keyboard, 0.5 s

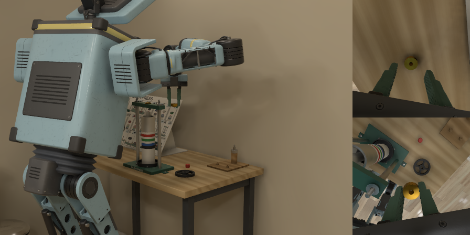R -8 271 1989, 1 100 0, 100 -1 1, 27. L -311 513 2319, 0 100 0, 98 0 22, 49. Base. Camera 570, 0 16 99, 100 0 0

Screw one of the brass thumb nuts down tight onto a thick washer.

R> a44 r37 s2 q32 x26
